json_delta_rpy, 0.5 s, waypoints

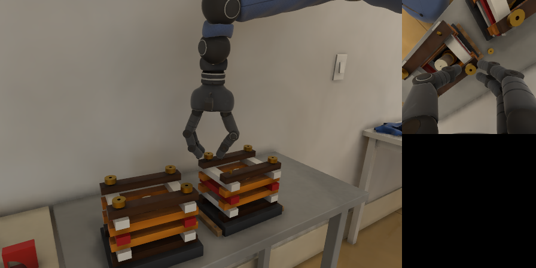R 709 -172 183, 0 1 -100, 87 50 1, 33, tips 0 -28 176, 15 27 178, -15 27 178. Base. Camera 261 379 456, 63 -72 -31, -75 -66 2

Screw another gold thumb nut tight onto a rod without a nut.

{"arm": {"position": {"x": 3.1, "y": -1.1, "z": 0.5}, "rotation": {"roll": -0.6, "pitch": -0.3, "yaw": 54.0}, "thumb": {"thumb_x": 0.0, "thumb_y": 0.3, "thumb_z": -0.1}, "index": {"index_x": 0.0, "index_y": 1.0, "index_z": -0.1}, "middle": {"middle_x": 0.0, "middle_y": 0.4, "middle_z": -0.1}}}
